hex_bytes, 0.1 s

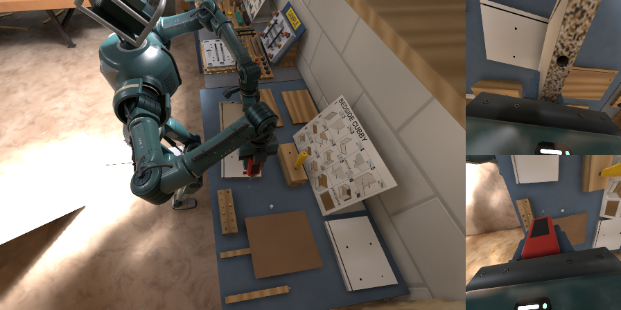R 70 588 337, 0 100 -2, 98 0 20, 42. L 64 684 639, 0 100 2, -4 -2 100, 16. Base. Camera 1712, 1 85 53, 100 -1 0

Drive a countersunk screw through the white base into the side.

800800800800800800D098057FD73E800800800FFF800800800
